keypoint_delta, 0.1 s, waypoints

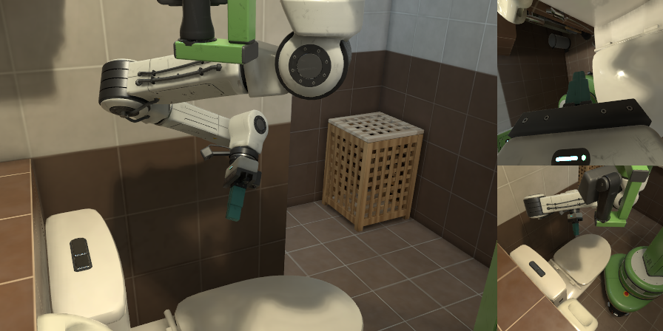R -31 506 889, -16 66 -73, -36 65 67, 0. Camera 1274, 0 40 92, 100 -1 0

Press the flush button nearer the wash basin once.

R460482474496498499492496498
